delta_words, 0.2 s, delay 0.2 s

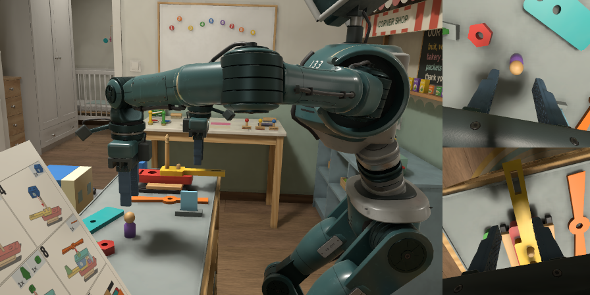R -55 293 1046, -1 100 0, -4 0 -100, 42. L -178 289 738, 1 100 0, 4 0 100, 46. Base. Camera 391, 1 24 97, 100 -3 0

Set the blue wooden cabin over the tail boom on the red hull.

R left 52 up 5 away 72 tipleft 4 open 28 L right 0 B500500500
